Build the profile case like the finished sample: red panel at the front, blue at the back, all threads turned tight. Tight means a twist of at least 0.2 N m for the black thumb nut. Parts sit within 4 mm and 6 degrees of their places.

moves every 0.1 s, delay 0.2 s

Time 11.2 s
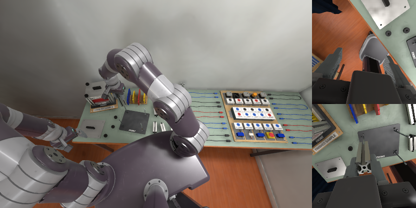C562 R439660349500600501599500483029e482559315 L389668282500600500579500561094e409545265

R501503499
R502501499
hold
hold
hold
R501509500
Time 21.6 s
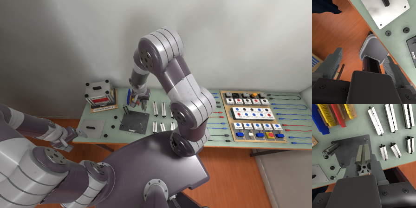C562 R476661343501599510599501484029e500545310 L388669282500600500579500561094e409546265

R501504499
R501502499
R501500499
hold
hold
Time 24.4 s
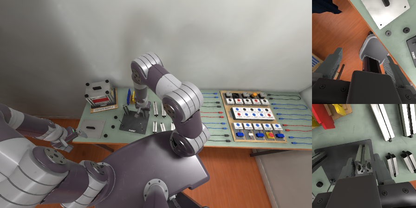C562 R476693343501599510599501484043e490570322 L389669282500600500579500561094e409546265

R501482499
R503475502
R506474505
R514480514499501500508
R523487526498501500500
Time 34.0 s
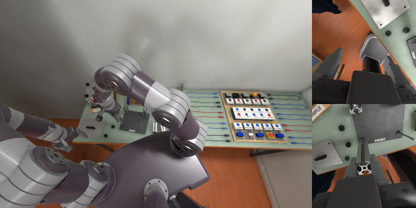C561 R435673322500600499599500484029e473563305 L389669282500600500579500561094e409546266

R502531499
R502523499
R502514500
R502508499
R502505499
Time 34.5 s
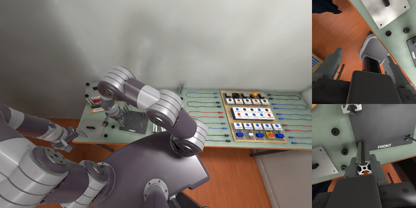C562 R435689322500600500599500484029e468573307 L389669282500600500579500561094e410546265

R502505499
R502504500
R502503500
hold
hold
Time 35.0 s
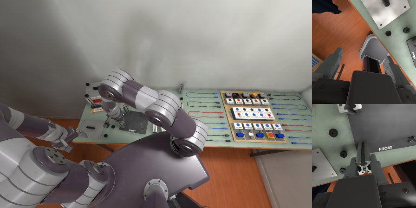C562 R435693322500600499599500484029e467576308 L389669282500600500579500561094e410546266

hold
R502499499500500500515
hold
hold
hold
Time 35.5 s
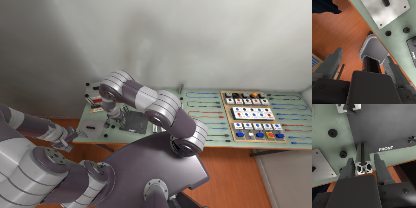C562 R435693322500600499599500484044e467576308 L389669282500600500579500561094e409546266

R501493500
R501481500
R503472501
R508470504
R519474511501500500500
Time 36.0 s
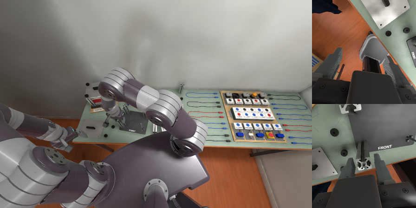C562 R435688322500600500599500484044e468573307 L389669282500600500579500561094e410546265

R533480521502501499500
R543487528502501499508
R547492530502501499500
R549495531502501499500
R549496531502501499500
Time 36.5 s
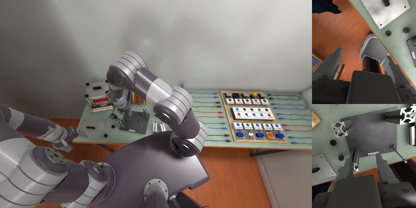C561 R449678332500600502599500483052e478562310 L389669282500600500579500561094e409546266

R549497531503501499500
R549498531
R549500531502501499500
R549500532503501499500
R549501531503501498500
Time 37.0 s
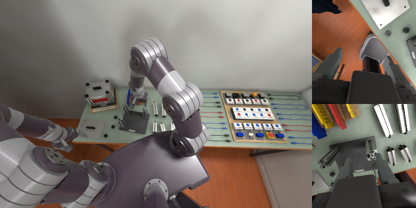C562 R476676351500600505598501481052e496557323 L389669282500600500579500561094e409546265

R548501531503501498500
R548502532503501499500
R549502532503501499500
R549502532503501499500
R548503531503501499500
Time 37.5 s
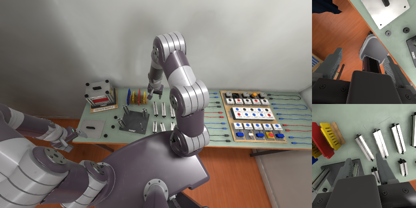C562 R498677366502600509598500480052e508558330 L389669282500600500579500561094e409546265

R548503532503501499500
R549504532503500499500
R549504532503500499500
R548504532503501499500
R548505531503501499500
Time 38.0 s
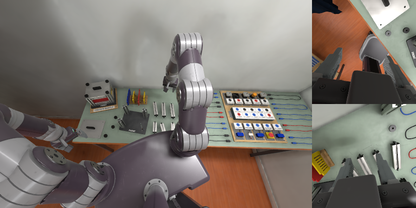C562 R526679385502599514598501479052e527564339 L388669282500600500579500561094e409546265

R548506531503501499500
R543507528503501499500
R535507523
R522506514
R510503506
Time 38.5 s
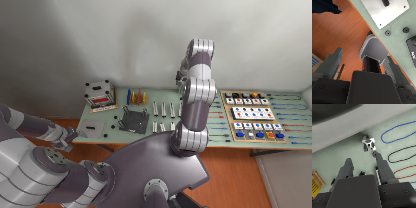C562 R546682399503599517597501477052e538571344 L388669282500600500579500561094e409546265

hold
hold
hold
hold
hold
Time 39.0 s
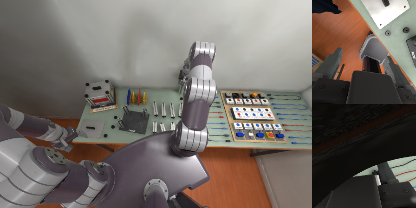C562 R550683402504598517597500477052e542575346 L388669282500600500579500561094e409546265

R499499499
hold
R499499499
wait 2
R500506500
R500513502
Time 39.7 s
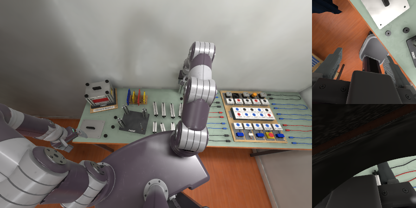C562 R550684402504598517597500477052e541575346 L388669282500600500579500561094e409546265

R500519503
R501522503
R501520502
R501515501
R500507500
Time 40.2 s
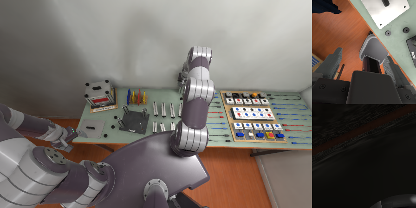C562 R550693403504598517597500477052e542584349 L388669282500600500579500561094e409546265

R500501500
hold
R500499499500500499468
hold
hold
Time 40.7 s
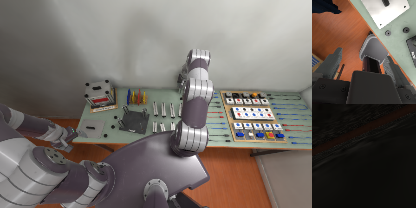C562 R550696404504598517597500477040e542586350 L388669282500600500579500561094e409546265

hold
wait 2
R499491498
R496482494
R486475485
R477474474
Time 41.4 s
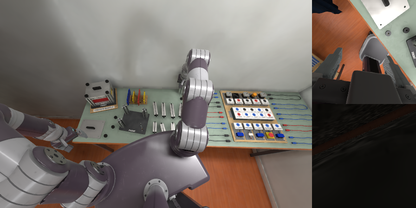C562 R550693403505598517597500477029e541582348 L388669282500600500579500561094e409546265

R471473467500499500500
R468474464
R467476463
R467478463499499501500
R466478463
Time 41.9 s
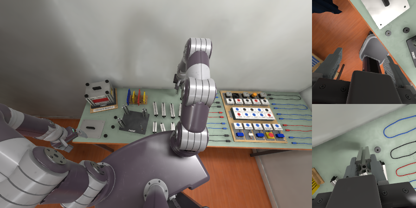C562 R537681389505598518598500478029e532564339 L388669282500600500579500561094e409546265

R466478463499499500500
R467479462499499500500
R466480462
R466481462e481480472
R466481461499499501500e481481471
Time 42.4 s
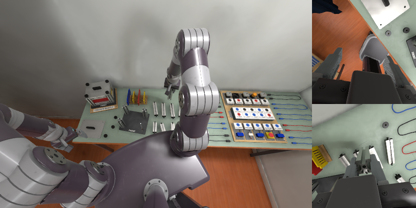C562 R520670370504598518598500480029e522551325 L388669282500600500579500561094e409546265

R466482461e483483469
R466483461499499500500e485485469
R466484461499499500500
R466485461
R465487461499499501500
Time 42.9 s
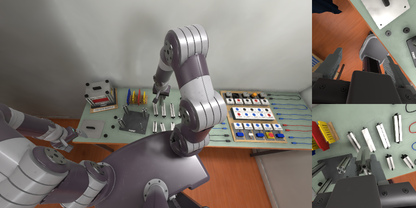C562 R503661352504598518598500481029e515544311 L388669282500600500579500561094e409546265

R465488461
R465490460499499501500
R465492460
R466498462499499501500
R468505464499499500500
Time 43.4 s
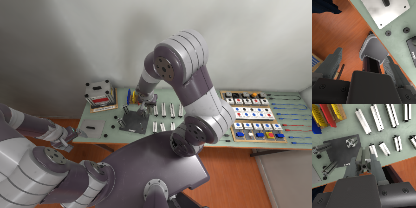C561 R483654330503598518598500482029e509539294 L388669282500600500579500561094e409546266

R477512474
R488515486
R496511494
R499504498500500501500
hold
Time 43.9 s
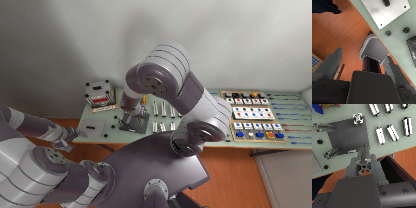C561 R472659316504598518599499483029e501543291 L389669282500600500579500561094e409546266

hold
hold
hold
R502499500
hold
R502499500
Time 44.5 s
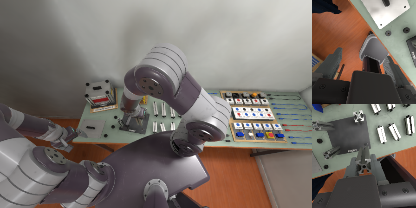C561 R471659316503598518599500483029e501543291 L389669282500600500579500561094e409546266

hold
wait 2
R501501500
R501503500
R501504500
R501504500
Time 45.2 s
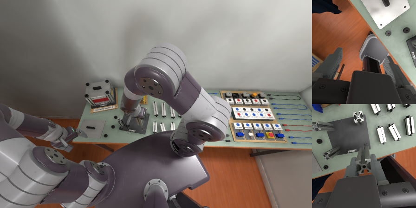C561 R471660317503598518599500483029e501543291 L388669282500600500579500561094e409546266

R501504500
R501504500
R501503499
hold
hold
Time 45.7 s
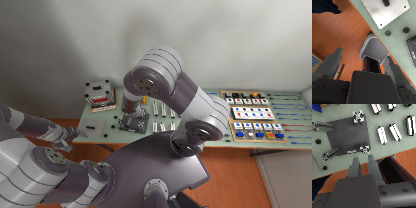C561 R471662317503598518599500483020e499545292 L388669282500600500579500561094e409546266

R501508496
R500519492
R500531493
R501538497
R502541501
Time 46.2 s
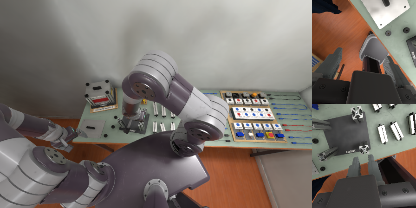C561 R471670315503598518599500483020e495550293 L388669282500600500579500561094e409546266

R503539504
R503531505
R503523504
R501514502
R501501500500500500500
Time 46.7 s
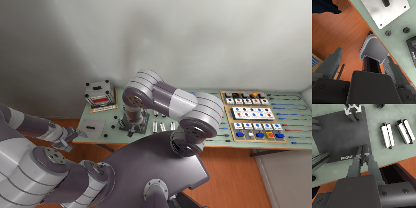C561 R472686316503598517599500483020e490564296 L389669282500600500579500561094e409546266

hold
hold
hold
hold
R501499500500500500524
hold
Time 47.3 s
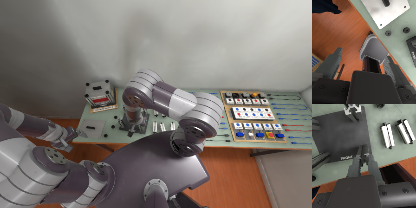C561 R472686316503598517599500483020e490564296 L389669282500600500579500561094e409546266

hold
hold
R501496499
R501487499
R505481502
R517486508
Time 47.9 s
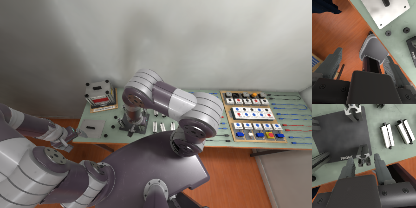C561 R472685316504598517599499483044e491562296 L389669282500600500579500561094e409546266

R530495514499500501500
R541501519497500501500
R546505522497500500500
R547508523497500500500
R547509522497500500500
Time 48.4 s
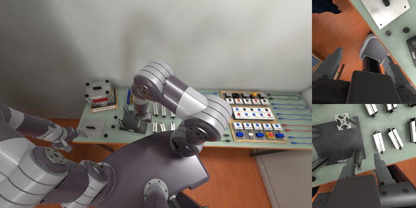C561 R485681323502599514599500483044e501559303 L388669282500600500579500561094e409546266

R547510521498500500500
R547511522498500500500
R546512522498499500500
R546512522498499500500
R546513523497500500500
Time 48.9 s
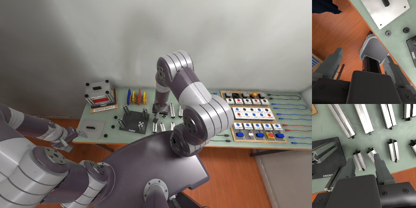C561 R509687335501600509599500484044e516563318 L388669282500600500579500561094e409546266

R545515523497500500500
R545517523498500500500
R545518522498500500500
R543519521498500500500
R538521519498500500500
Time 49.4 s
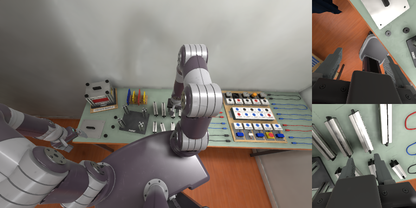C562 R532695347499600503599501485044e535570336 L388669282500600500579500561094e409546265

R527521514
R516517509
R507508505500500499500
hold
hold
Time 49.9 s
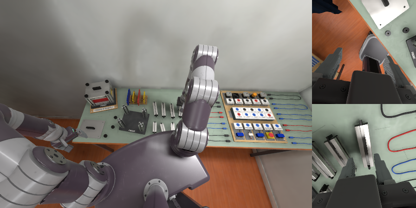C562 R546705355499600500599501485044e546579346 L388669282500600500579500561094e408546265

hold
hold
hold
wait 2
R501510498
R502521498501500499500
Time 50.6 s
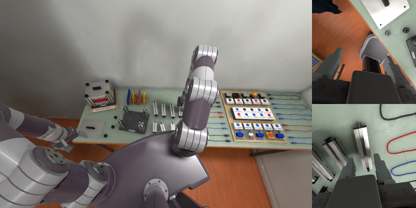C562 R546705355499600500599501485044e546579346 L388669282500600500579500561094e409546265

R502525498
R501522499
R501513499500500500500
hold
R500499500
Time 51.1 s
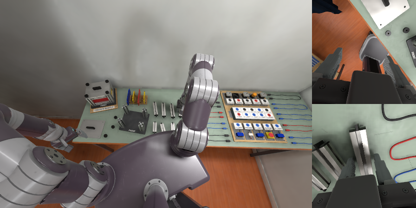C562 R547715355500600500599500485044e546589345 L388669282500600500579500561094e409546265

R500499499500500500476
hold
hold
hold
hold
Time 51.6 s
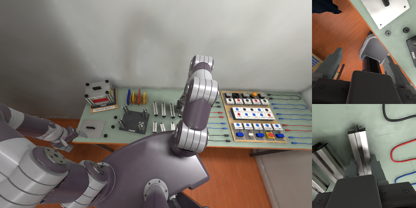C562 R547716355500600500599500485029e546590345 L388669282500600500579500561094e409546265

hold
hold
hold
hold
hold
R500499500
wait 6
R501499499
Re499501498
Re496502487
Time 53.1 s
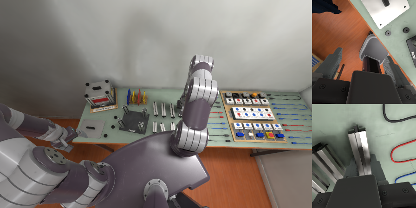C562 R547716355500600500599500485029e546590346 L388669282500600500579500561094e409546265

Re494503479
R499491498e497493497
R498479498e490486469 Le498500501
R491467498500493500500e484475466 Le498500501
R480459497498483501500e479468470 Le499500500
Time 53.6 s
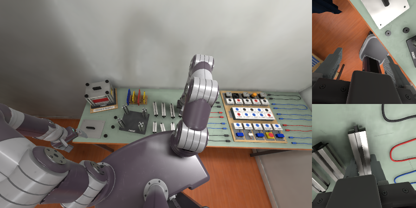C562 R547714355500600501599500485029e546589345 L388669282500600500579500561094e408547265

R465451496497474502500
R448447495497468504500
R443455494499468504500
R450469494499473502500
R452474495499475501500
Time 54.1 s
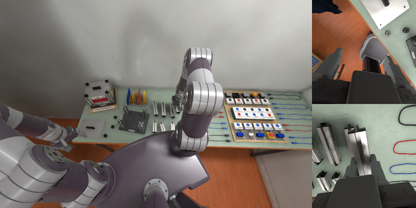C562 R531692353501600501597499523029e531569331 L388668282500600500579500561094e408545266

R453476495499475501500
R451478495500474501500
R450480495500474501500
R449481495500475501500
R449482495500475501500
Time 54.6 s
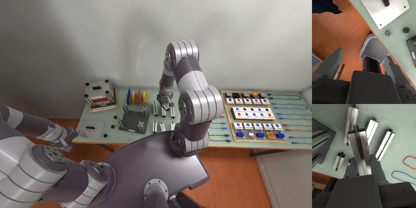C562 R505680350500600501577499564029e514559323 L388668282500600500579500561094e408545266

R449483495500475501500
R448485494500474501500
R447486495500474501500
R448487495500475501500
R451490495500478501500
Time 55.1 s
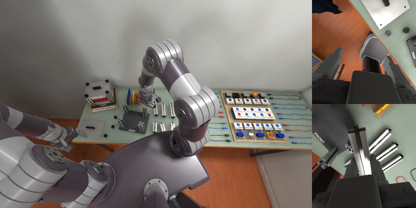C562 R478672347500600501541499591029e501556316 L388668282500600500579500561094e409545266

R456494496500483501500
R470508497500489501500
R487524499
R498530500
R501526500
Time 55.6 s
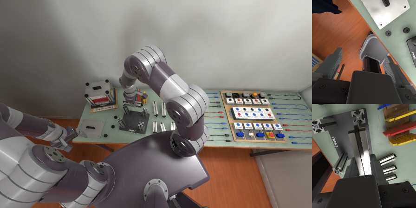C561 R459674345499600500516500599029e491562316 L389668282500600500579500561094e409545266

R502517500
hold
hold
hold
hold
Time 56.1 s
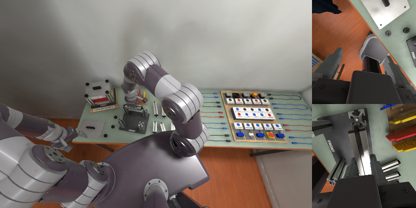C562 R459682345499600501516500599029e488567318 L389668282500600500579500561094e409545266

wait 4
R502499500
R503500500
R503501500500501501500
R503501499
R503501499
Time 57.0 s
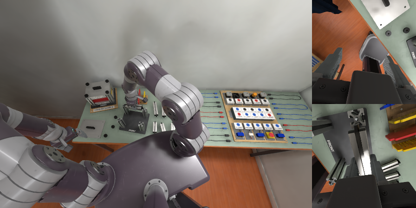C562 R460682346498600501516500599029e489567318 L389668282500600500579500561094e409545266

R503502499
R502503499
R501504500
R501504500
R501506500
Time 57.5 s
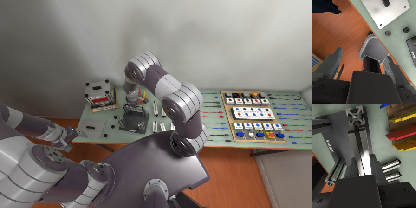C562 R460683346498600501517500599029e489568319 L389668282500600500579500561094e409545266

R501507500
R501499500500500500500
R502496499500500501500
hold
R502499499
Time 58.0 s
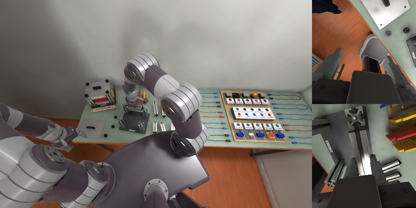C562 R460684346499600501517500599029e488568319 L389668282500600500579500561094e409545266

hold
hold
R501497499501500501500
R501495499
hold
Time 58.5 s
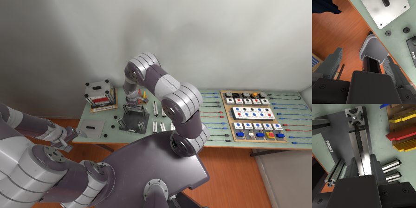C562 R460684346498600501517499599029e489568319 L389668282500600500579500561094e409545266

hold
hold
R501499500500500501500
R499501500500500504500
R499502500501499507500
R500503500
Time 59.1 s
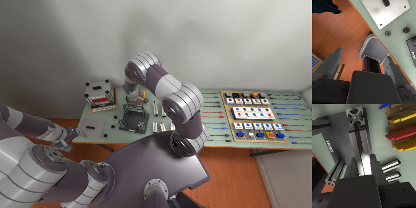C562 R460683346497600501517499599029e489567319 L389668282500600500579500561094e409545266

R501503500500500502500
R501503499
R501503499
hold
hold
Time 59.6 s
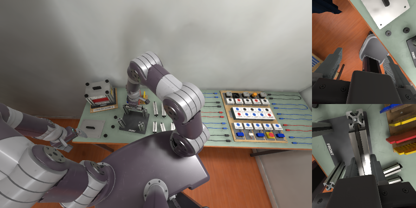C562 R460685346491600501516500599029e490568320 L389668282500600500579500561094e409545266

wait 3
R501499499
hold
hold
R504508498
R506518498
R505528499
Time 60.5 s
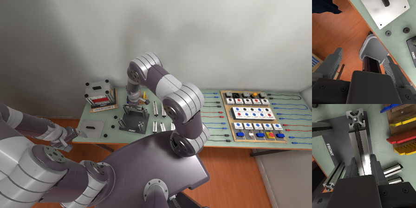C562 R460687346491600501516500599029e490570320 L389668282500600500579500561094e409545266

R505536498
R504540498
R502538499
R502530499
R501521499
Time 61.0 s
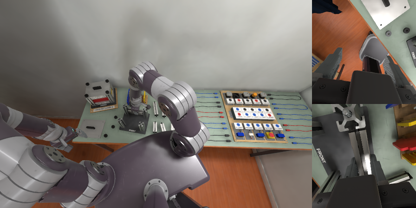C562 R460705346490600501516500599029e486585324 L389668282500600500579500561094e409545266

R501513499
R501507499
R501503499
hold
hold
